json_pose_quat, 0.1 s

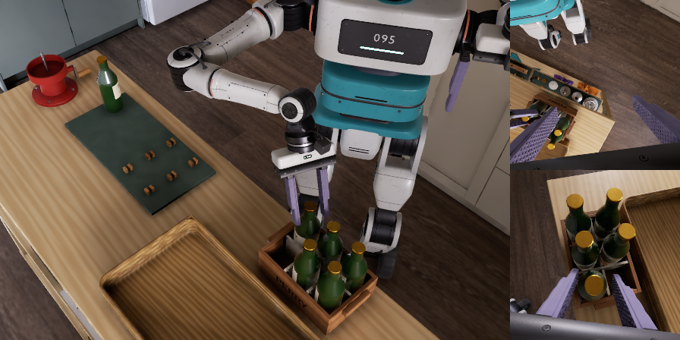R 498 -90 175, 35 24 -90, 55 -83 0, 58. L 389 207 460, 0 0 -100, 0 100 0, 128. Base. Camera 1216 -39 1140, -64 -16 -75, -24 97 0
{"right": {"position": [0.498, -0.090, 0.175], "rotation": [0.064, -0.934, -0.282, -0.209], "gripper": 0.058}, "left": {"position": [0.389, 0.207, 0.460], "rotation": [0.000, -0.001, 1.000, 0.000], "gripper": 0.128}, "base": [0.000, 0.000, 0.000]}

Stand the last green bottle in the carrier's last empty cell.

{"right": {"position": [0.498, -0.090, 0.180], "rotation": [0.064, -0.935, -0.282, -0.208]}}
